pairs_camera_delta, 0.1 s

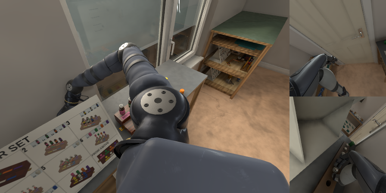R -375 157 666, 0 69 72, -55 60 -58, 21, tips 15 28 124, 24 64 125, 6 64 125, -10 40 66, -21 39 60. L -452 322 -105, 0 69 72, 97 16 -16, 96, tips 15 12 123, 21 -106 124, 4 -106 125, -13 -107 122, -28 -104 102. Base. Head -77 46. Camera 623, 0 -69 -72

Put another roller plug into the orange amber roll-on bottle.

R: position x=+0 y=+0 z=+0 grip=-8 thumb thumb_x=+0 thumb_y=+3 thumb_z=+0 index index_x=+0 index_y=-5 index_z=+0 middle middle_x=+0 middle_y=-4 middle_z=+0 ring ring_x=+0 ring_y=+0 ring_z=+0 little little_x=+1 little_y=+0 little_z=-1 | L: position x=+0 y=+0 z=+0 | base forward=+0 left=+0 turn_left=+0.0 | head pan=+0.1 tilt=+0.0
